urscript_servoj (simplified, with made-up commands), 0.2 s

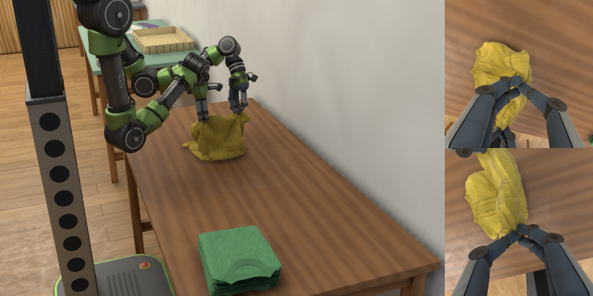R joints -27 -3 125 27 -89 137, 413 0 173, 9 0 -100, -24 -97 -3, 0, tips 0 -8 144, 12 5 147, -12 5 145. L joints -18 20 98 33 -95 132, 550 2 182, -4 1 -100, 23 -97 -2, 0, tips 0 7 145, 12 -4 147, -12 -4 147. Torso joints 680. Base. Camera -49 -1675 876, 27 86 -43, 95 -31 -3
right: servoj([-0.4790, -0.0485, 2.1777, 0.4681, -1.5506, 2.3932])
right: rq_move(255)
right: set_thumb([0.000, -0.008, 0.144])
right: set_index([0.012, 0.005, 0.147])
right: set_middle([-0.012, 0.005, 0.145])
left: servoj([-0.3196, 0.3504, 1.7029, 0.5809, -1.6599, 2.3077])
left: rq_move(255)
left: set_thumb([0.000, 0.007, 0.145])
left: set_index([0.012, -0.004, 0.147])
left: set_middle([-0.012, -0.004, 0.147])
set_torso([0.680])
set_base([0.000, 0.000, 0.0000])

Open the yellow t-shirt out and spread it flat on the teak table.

right: servoj([-0.4383, -0.0636, 2.2109, 0.4809, -1.5720, 2.3828])
right: set_thumb([0.000, 0.002, 0.140])
right: set_index([0.012, -0.005, 0.142])
right: set_middle([-0.012, -0.001, 0.143])
left: servoj([-0.3544, 0.3692, 1.6907, 0.5550, -1.6482, 2.3510])
left: set_thumb([0.000, -0.007, 0.139])
left: set_index([0.012, 0.007, 0.142])
left: set_middle([-0.012, 0.009, 0.142])
set_base([0.000, 0.000, -0.0004])
